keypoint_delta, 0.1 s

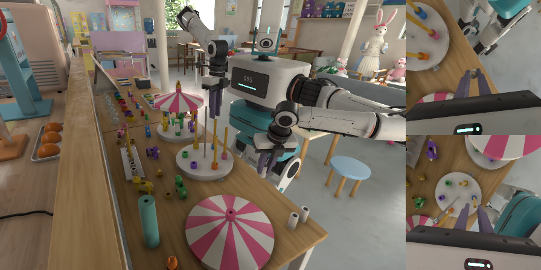R 59 348 821, 0 100 0, 65 0 76, 25. L 234 475 609, -2 97 26, 100 0 9, 20. Base. Camera 549, 1 48 88, 100 -2 0

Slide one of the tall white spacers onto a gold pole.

R468483494498501497504501504 L484463505481499499521500503
